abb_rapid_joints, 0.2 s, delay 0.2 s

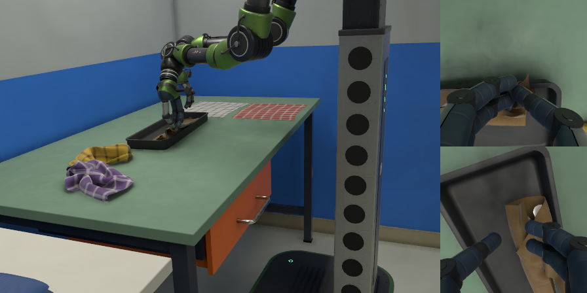R joints -11 17 73 -11 -60 -161, 597 -137 884, -15 -1 -99, -98 9 15, 26, tips 0 -22 145, 12 21 147, -12 21 147. L joints -20 9 80 -37 -105 -78, 476 139 875, -9 0 -100, 3 100 0, 0, tips 0 6 145, 12 -5 147, -12 -6 146. Torso joints 762. Base. Camera -269 1350 1204, 41 -87 -28, -91 -42 -5
T_ROB_R: MoveAbsJ [-10.9,16.8,73.0,-10.9,-59.8,-161.1], vmax, fine, tool0;
T_ROB_R: g_MoveTo 26.4;
T_ROB_R: Set_thumb [0.0,-22.4,145.3];
T_ROB_R: Set_index [11.5,21.2,146.9];
T_ROB_R: Set_middle [-11.5,21.0,146.7];
T_ROB_L: MoveAbsJ [-20.2,9.2,80.1,-37.3,-105.1,-78.2], vmax, fine, tool0;
T_ROB_L: g_MoveTo 0.0;
T_ROB_L: Set_thumb [0.0,5.6,145.3];
T_ROB_L: Set_index [11.5,-5.4,146.9];
T_ROB_L: Set_middle [-11.5,-5.8,145.7];
Set_torso [762.0];
Set_base [0.0,0.0,0.0];

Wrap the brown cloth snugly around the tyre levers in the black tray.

T_ROB_R: g_MoveTo 26.1;
T_ROB_R: Set_thumb [0.0,-22.2,145.2];
T_ROB_R: Set_index [11.5,21.3,146.9];
T_ROB_R: Set_middle [-11.5,20.9,146.6];
T_ROB_L: MoveAbsJ [-18.8,11.3,78.3,-37.2,-103.4,-85.1], vmax, fine, tool0;
T_ROB_L: Set_thumb [0.0,-10.0,137.1];
T_ROB_L: Set_index [11.5,7.7,140.2];
T_ROB_L: Set_middle [-11.5,4.4,140.8];
